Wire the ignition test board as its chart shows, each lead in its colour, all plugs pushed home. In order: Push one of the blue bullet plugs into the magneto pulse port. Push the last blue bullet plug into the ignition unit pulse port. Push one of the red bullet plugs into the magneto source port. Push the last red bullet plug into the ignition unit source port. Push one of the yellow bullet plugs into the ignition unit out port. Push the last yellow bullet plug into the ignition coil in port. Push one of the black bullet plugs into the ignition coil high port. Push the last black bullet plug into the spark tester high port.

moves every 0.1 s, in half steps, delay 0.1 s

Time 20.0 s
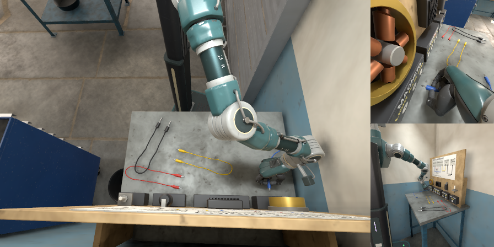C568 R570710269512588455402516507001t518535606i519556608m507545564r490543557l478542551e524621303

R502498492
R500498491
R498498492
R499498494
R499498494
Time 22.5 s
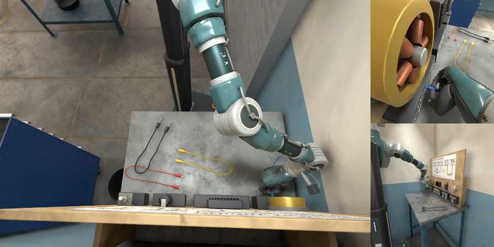C568 R571710261511587452402516506000t517536605i518557608m507545563r490543556l478542551e526621304

R497498506
R499498505e506494499
R499498505
Rt502516491i503484490
Rt502512494i503488493m500501499l500500499
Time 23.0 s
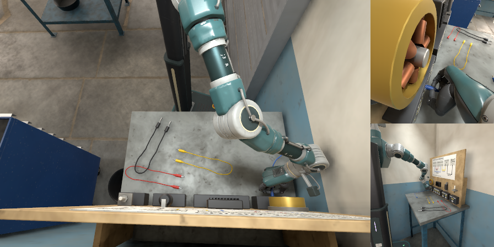C568 R571710261512588454402517507000t517536606i519556608m507545563r490543556l478542551e526620303

Rt501508496i502491495r499501499
Ri502491495
Rt500504498i501495498
R499498503t499500500i499500500m500499501r501499501l500500501
Rt500499500
Rt500499500i500501500
Rt500498500i500502499
Rt500497501i500503499
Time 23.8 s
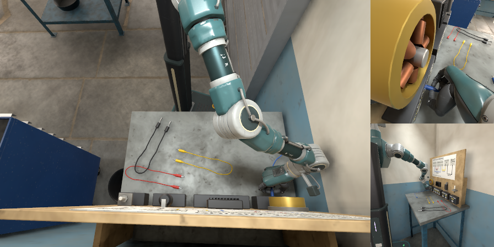C568 R571710262512588454402517507003t517534606i518558609m507545563r491542556l478542551e526620303

Rt500492501i499509499m500499504r500498502l501498502
Rt500495501m500500506r499498506l500499503
Rt500498499i499505500m500500506l500499504
Ri500501500m500500506l500499503
Ri500499500m500499505r500500502l501498504
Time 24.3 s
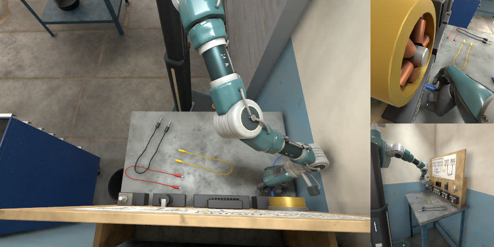C568 R571710262512588454402517506012t517528607i517567608m507544570r490540562l478540555e526620303

R498498501m500499504r500500502l501499504
Rr500500502l501499503
Rr500500502
R499494510r500500502l500500501
R497486518
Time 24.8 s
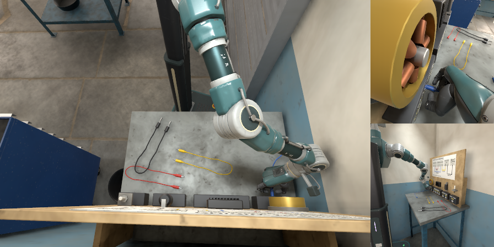C568 R571710262512588454402516506011t517529606i517566608m507543574r490540565l479539559e526620303

R494478529500502500500
R492472542502506499500
R485476555501518497500
R472486564501534497500
R464500574502546499500
